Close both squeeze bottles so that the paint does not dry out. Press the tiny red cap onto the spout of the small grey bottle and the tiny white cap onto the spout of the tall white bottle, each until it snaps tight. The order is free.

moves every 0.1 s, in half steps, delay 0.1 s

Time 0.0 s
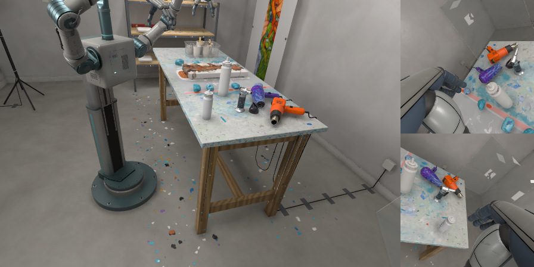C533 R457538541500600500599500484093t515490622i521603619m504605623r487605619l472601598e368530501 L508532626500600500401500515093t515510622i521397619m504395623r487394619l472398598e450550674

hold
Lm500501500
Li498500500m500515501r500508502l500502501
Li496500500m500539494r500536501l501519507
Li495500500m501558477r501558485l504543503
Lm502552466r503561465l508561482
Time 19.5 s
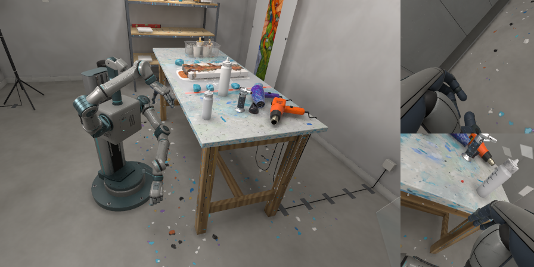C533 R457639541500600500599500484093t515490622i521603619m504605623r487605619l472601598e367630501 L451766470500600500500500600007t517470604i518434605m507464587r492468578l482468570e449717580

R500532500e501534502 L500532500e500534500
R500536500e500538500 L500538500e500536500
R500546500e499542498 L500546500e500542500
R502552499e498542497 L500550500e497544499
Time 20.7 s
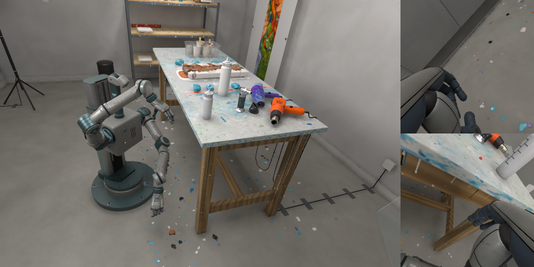C533 R457666540500600500599500484093t515490622i521603619m504605623r487605619l472601598e367655500 L451794470500600500500500600007t517470604i518434605m507464587r492468578l482468570e448742580

R500540500e500540500 L500542500e499540498
R500540500e500540500 L500540500e499540498
R500540500e500540500 L500540500e500540500
R500538500e501538502 L500538500e500538500
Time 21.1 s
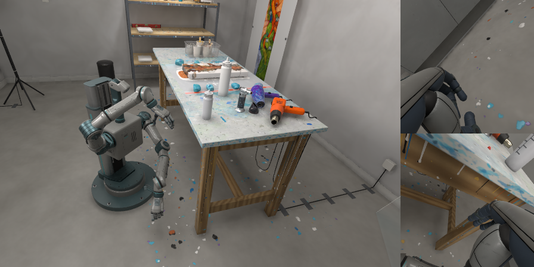C533 R457675540500600500599500484093t515490622i521603619m504605623r487605619l472601598e367664500 L451803470500600500500500600007t517470604i518434605m507464587r492468578l482468570e448751580

R500540500e500540500 L500540500e500540500
R500542500e500542500 L500542500e500542500
R500542500e500542500 L500542500e499542498
R500540500e501542502 L500540500e500540500
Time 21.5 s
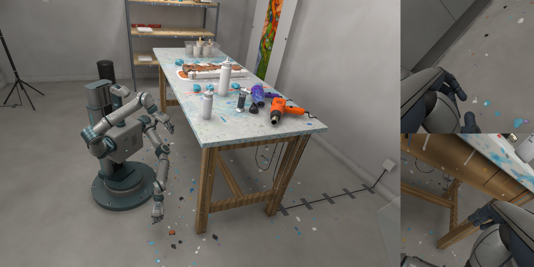C533 R457684540500600500599500484093t515490622i521603619m504605623r487605619l472601598e367673500 L451812470500600500500500600007t517470604i518434605m507464587r492468578l482468570e448760580

R500540500e501542502 L500540500e500540500
R500542500e500542500 L500542500e500542500
R500540500e500540500 L500542500e500542500
R500540500e500540500 L500540500e500540500
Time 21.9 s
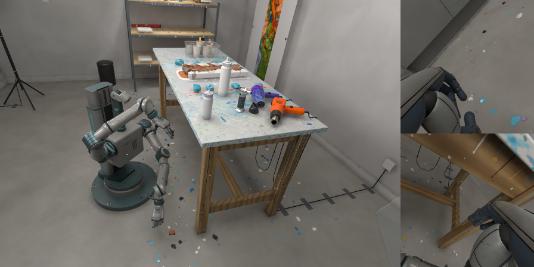C533 R457693541500600500599500484093t515490622i521603619m504605623r487605619l472601598e367682500 L451821470500600500500500600007t517470604i518434605m507464587r492468578l482468570e448769580

R500540500e500540500 L500540500e500540500
R500542500e500542500 L500540500e500540500
R500542500e500542500 L500542500e500542500
R500540500e500542500 L500540500e500542500
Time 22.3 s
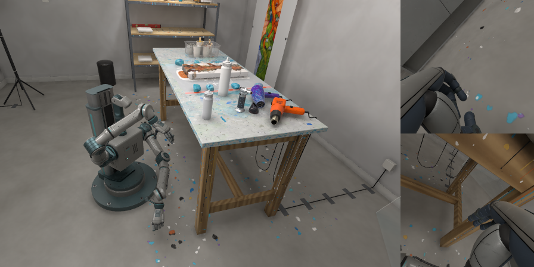C533 R457702540500600500599500484093t515490622i521603619m504605623r487605619l472601598e367691500 L451830470500600500500500600007t517470604i518434605m507464587r492468578l482468570e448778580

R500540500e500542500 L500542500e500542500
R500538500e501540502 L500538500e500540500
R500534500e502540503 L500532500e502538499
R500524500e503532505 L500522500e503530501
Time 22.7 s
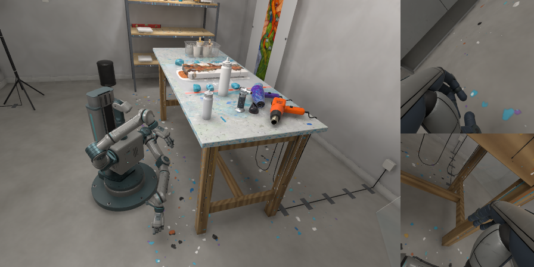C533 R457710540500600500599500484093t515490622i521603619m504605623r487605619l472601598e367700500 L451838470500600500500500600007t517470604i518434605m507464587r492468578l482468570e448787580

R500514500e501518502 L500514500e502518499
Re500508500 L500508500
R500502500 L500504500
hold
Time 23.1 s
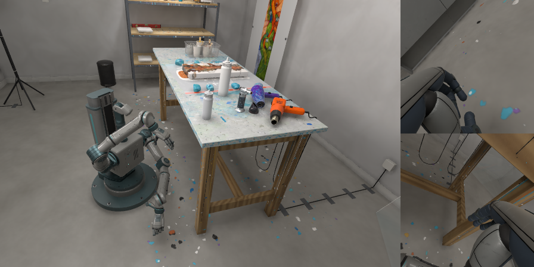C533 R457713540500600500599500484093t515490622i521603619m504605623r487605619l472601598e368705501 L451841470500600500500500600007t517470604i518434605m507464587r492468578l482468570e449792580

hold
L512506516
L527510535
L545516555
L554518568
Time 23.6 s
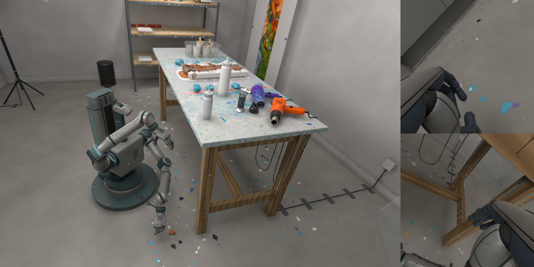C533 R457713541500600500599500484093t515490622i521603619m504605623r487605619l472601598e368705501 L453841472500600500500500600007t517470604i518434605m507464587r492468578l482468570e452794584

L560520574
L562520578
L561520576500502500500
L562520578
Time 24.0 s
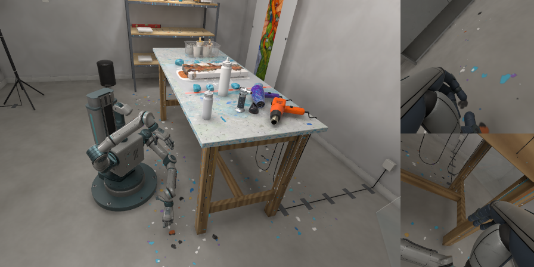C533 R457713541500600500599500484093t515490622i521603619m504605623r487605619l472601598e368705501 L464845487500600500500500600007t517470604i518434605m507464587r492468578l482468570e460798600

L558520575
L560522574
L556530572
L552540569
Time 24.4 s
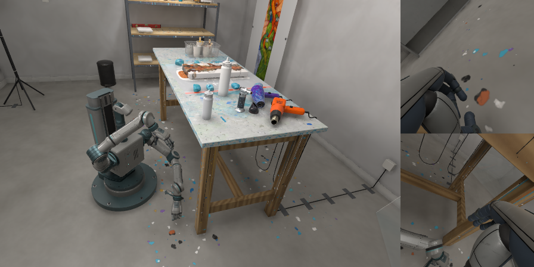C533 R457713541500600500599500484093t515490622i521603619m504605623r487605619l472601598e368705501 L477850504500600500501500600007t517470604i518434605m507464587r492468578l482468570e465801615

L543548556
L530550538
L517544522
L509532511
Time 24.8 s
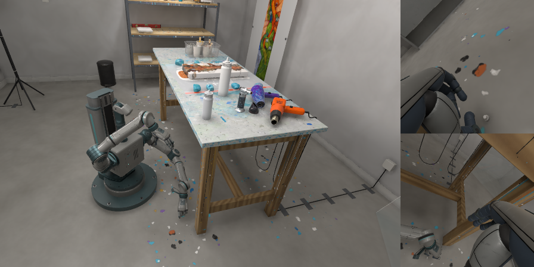C533 R457713541500600500599500484093t515490622i521603619m504605623r487605619l472601598e368705501 L488860519499600500501500600007t517470604i518434605m507464587r492468578l482468570e465803624

L502518503
hold
hold
hold
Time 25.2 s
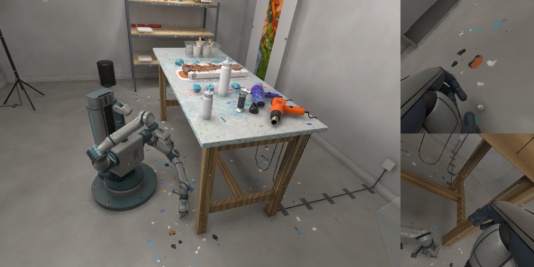C533 R457713541500600500599500484093t515490622i521603619m504605623r487605619l472601598e368705501 L489864520499600500501500600007t517470604i518434605m507464587r492468578l482468570e464805625

L491516496501500497500
L484534493
L488540495
L495534498
